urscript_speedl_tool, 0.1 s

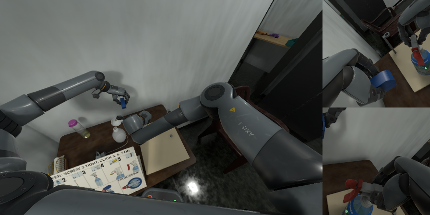R -116 585 393, -12 98 17, 48 -9 88, 11, tips 14 35 122, 25 61 125, 6 64 126, -13 54 121. L -255 513 496, 0 100 1, -93 0 -37, 20, tips 17 -29 124, 25 -65 125, 6 -66 124, -13 -42 57. Base. Head 6 49. Camera 803, 0 75 66, 100 0 0

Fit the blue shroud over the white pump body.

speedl(in_tool([0.000, 0.000, 0.000, 0.00, 0.00, 0.00]), a=5) # right
rq_move(255) # right
set_thumb([0.000, 0.000, 0.000]) # right
set_index([0.000, 0.000, 0.000]) # right
set_middle([0.000, 0.000, 0.000]) # right
set_ring([0.000, 0.000, 0.000]) # right
speedl(in_tool([0.000, 0.000, 0.000, 0.00, 0.00, 0.00]), a=5) # left
rq_move(241) # left
set_thumb([0.000, 0.000, 0.000]) # left
set_index([0.000, 0.000, 0.000]) # left
set_middle([0.000, 0.000, 0.000]) # left
set_ring([0.000, 0.000, 0.000]) # left
set_base([0.000, 0.000, 0.00])
set_head([0.00, 0.00])
